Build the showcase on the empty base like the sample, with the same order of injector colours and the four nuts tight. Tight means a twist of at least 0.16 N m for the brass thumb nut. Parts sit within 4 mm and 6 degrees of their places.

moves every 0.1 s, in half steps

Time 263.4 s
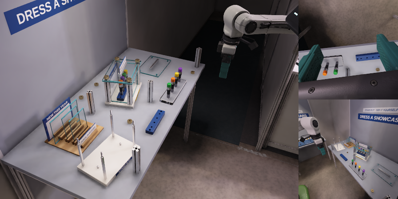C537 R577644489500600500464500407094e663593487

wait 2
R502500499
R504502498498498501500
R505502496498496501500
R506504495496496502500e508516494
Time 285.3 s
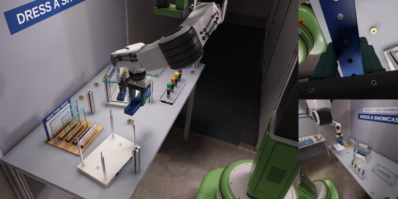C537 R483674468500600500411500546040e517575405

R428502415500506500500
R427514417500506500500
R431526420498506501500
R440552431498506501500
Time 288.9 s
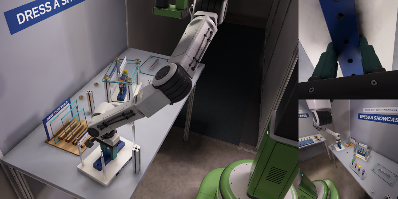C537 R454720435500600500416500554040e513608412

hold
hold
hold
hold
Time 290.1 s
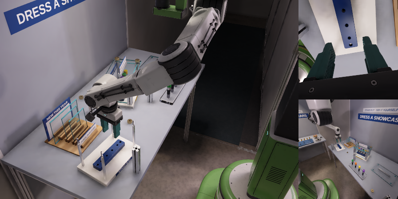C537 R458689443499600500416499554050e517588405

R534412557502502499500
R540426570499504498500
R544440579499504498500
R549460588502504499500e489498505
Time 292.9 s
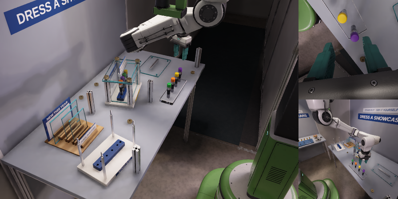C537 R541676579500600499431500572050e477625523

R560500593
R560500593503504501500
R560502593503506501500
R558502594500506500500
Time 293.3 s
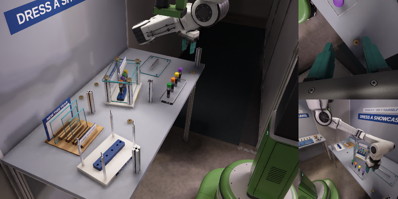C537 R554676598500600500433500575050e489625543

R558502594500504500500e563480581
R558502594502504499500e566476577
R558502594502506499500e571476570
R558502592503506501500e577474567
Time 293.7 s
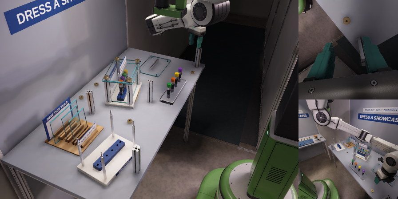C537 R567677618500600499436501577050e505620560

R557500590503504501500e580472561
R549500579502504499500e573476550
R537500562
R519500535
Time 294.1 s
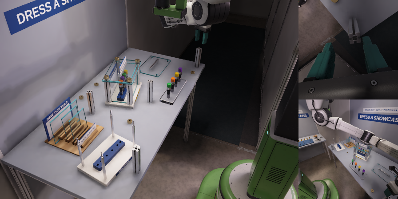C537 R578677632500600499438501578050e521615571

hold
hold
hold
hold
R499504503500502500494
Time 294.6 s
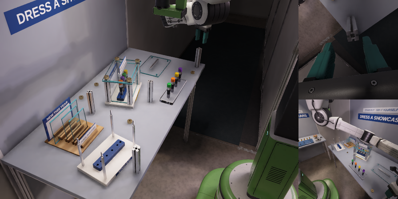C537 R578677633500600500438500578050e522615572

R499524507
R499548512
R499568512503502501500
R500576509
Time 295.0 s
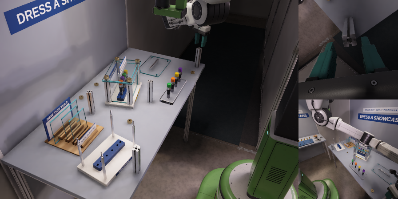C537 R577686635500600500439500579044e525618572

R500566504
R500548500
R500524500500500500500
R500508500
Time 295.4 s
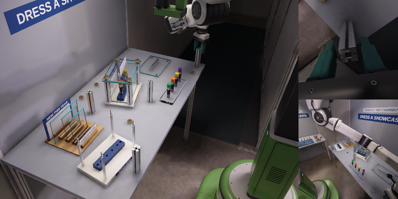C537 R577697636500600500439500579044e529622570

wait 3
R500500500500500500460
R500500500500500500460
R500498500500500500460
hold
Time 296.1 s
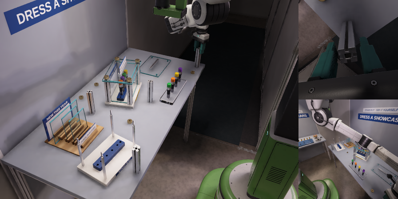C537 R577697636500600500439500579036e529622570

R499498498500500500464
hold
R499496498
R496474495e486486502
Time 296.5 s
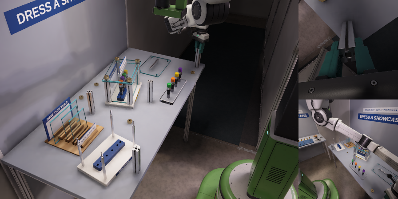C537 R577697635500600500439500579026e528622570

R486448489e466480499
R461444470500498500500e436488482
R437454448500496500500e411502463
R422464435500494500500e404508448
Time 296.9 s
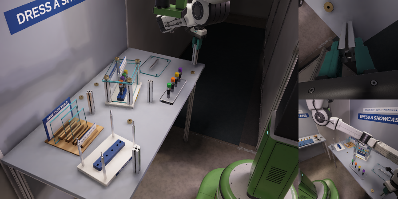C537 R569687629500600501438499579026e516620567

R420468430e407508440
R422472429497496499500e413506435
R422474426497494499500e421506432
R424474425498494501500e425506427
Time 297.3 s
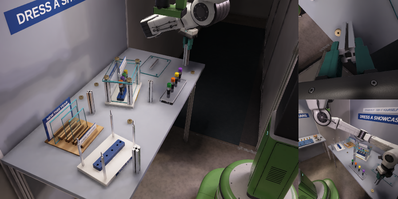C537 R552681615500600500435500576026e497622553

R425472423500494500500e428502424
R429472421
R431472420498496501500
R432472419498494501500
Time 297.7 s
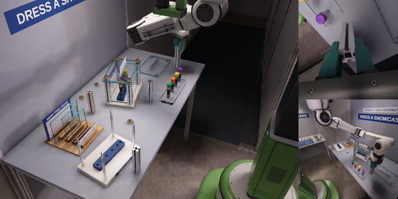C537 R537675598500600501433499574026e482622536

R433470417
R434472414499496498500e451488403
R437472415500494500500e453480403
R439470414500494500500e450456404
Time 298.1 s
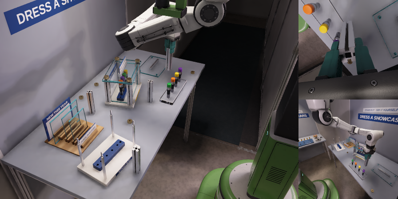C537 R523669580500600501430499571026e472620516

R442470410498496501500e455450402
R442470408497496499500e470464392
R447472408499494498500e483474386
R450472409500494500500
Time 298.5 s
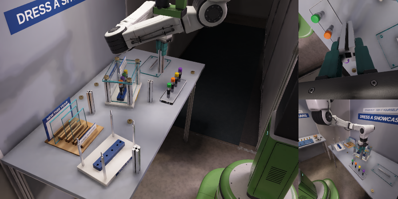C537 R511663561500600500427500568026e465612493

R451472408500496500500
R454474404498496501500
R455476402498494501500
R458478403500494500500
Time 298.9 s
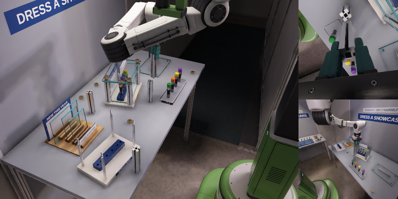C537 R501658541500600500425499566026e466607466

R461478401500494500500
R463478400
R465478399498496501500
R469480398500494500500
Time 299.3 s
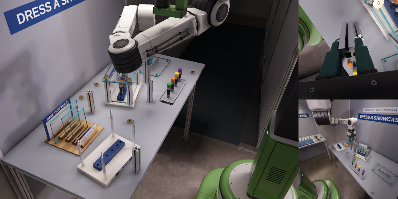C537 R492653519500600500422499563026e478601438

R470480397499494498500e589458389
R472480396500494500500
R475480397498494501500
R478480395498496501500
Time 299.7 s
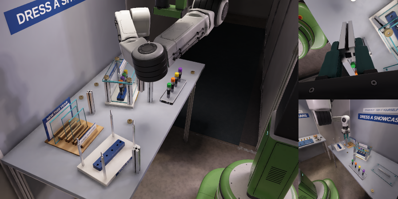C537 R486650497500600500420500559026e499593415

R480480394500496500500
R482480393500494500500
R487480393
R489480394498496501500
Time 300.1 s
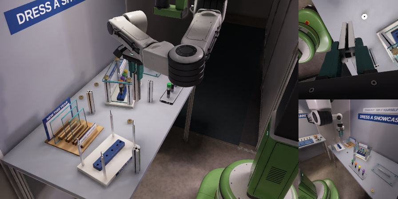C537 R482646474500600500418500557026e524588403

R489482394498494501500
R492488395e588482484
R494498405500496500500e577486490
R498520436
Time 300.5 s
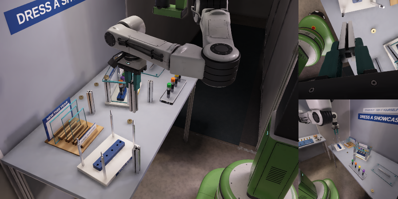C537 R481643453500600500416500554026e543584399

R499538470
R500530491
hold
hold
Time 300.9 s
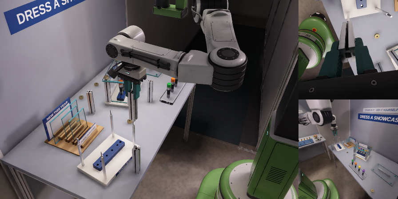C537 R481649448500600500416500554026e547587399

hold
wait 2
R498502501
R499508503500498500500
R501510502
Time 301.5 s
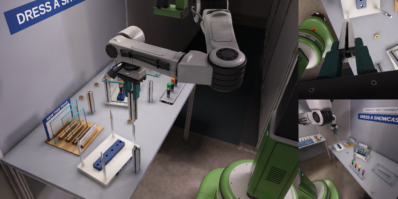C537 R480650449500600500415500553026e546588399

R501508502
R500506500
R500508500
R502508499
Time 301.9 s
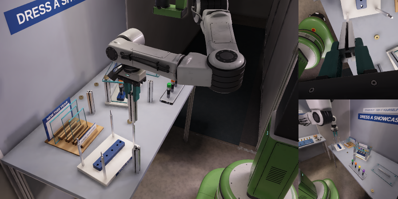C537 R480652449500600500415500553026e546589399

R502506499
R500504500
hold
hold
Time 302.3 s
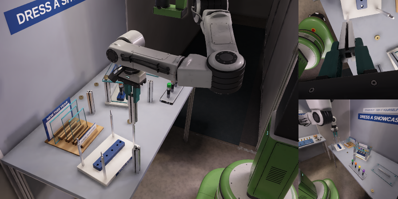C537 R480653449500600500415500553026e546590399

hold
R500522500
R500548500
R503570501
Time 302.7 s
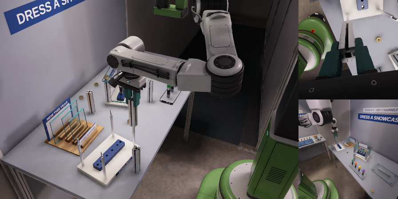C537 R480660449500600500415500553026e546593399

R500578500
R500584500
R500584500
R503582501
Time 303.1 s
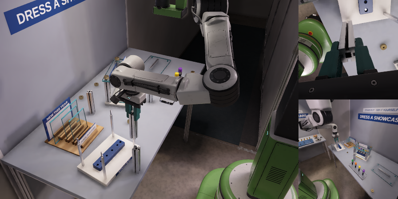C537 R480678449500600500415500553026e547603402

R500576500
R500562500
R501544502
R500524500
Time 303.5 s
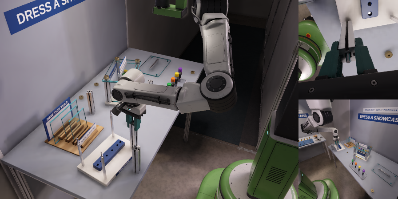C537 R480691449500600500415500553026e547611404

R500512500
hold
hold
R500500500500500500518
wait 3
